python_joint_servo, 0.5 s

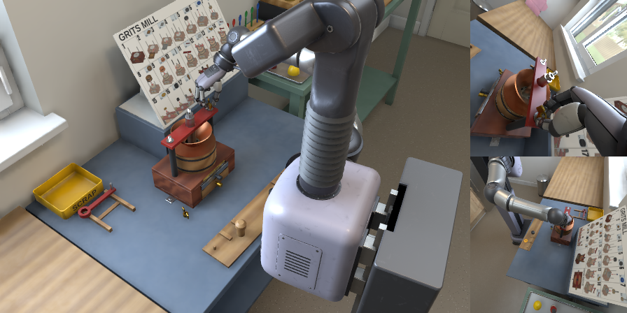R joints 97 80 76 71 -51 -67 -69, 481 -424 988, 1 2 -100, 64 76 2, 8, tips 13 28 104, 20 49 105, 6 49 105, -8 36 47. Torso joints 817. Base. Camera -55 506 1795, 32 -65 -69, -90 -44 -1
arm.servo_j([1.696, 1.401, 1.329, 1.236, -0.896, -1.169, -1.200])
arm.gripper.move(0.008)
arm.move_thumb(0.013, 0.028, 0.104)
arm.move_index(0.020, 0.049, 0.105)
arm.move_middle(0.006, 0.049, 0.105)
arm.move_ring(-0.008, 0.036, 0.047)
torso.move(0.817)
base.move(0.000, 0.000, 0.000)

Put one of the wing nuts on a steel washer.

arm.servo_j([1.694, 1.400, 1.327, 1.236, -0.896, -1.168, -1.201])
arm.gripper.move(0.022)
arm.move_thumb(0.013, 0.020, 0.104)
arm.move_index(0.020, 0.058, 0.106)
arm.move_middle(0.006, 0.057, 0.105)
arm.move_ring(-0.008, 0.035, 0.049)
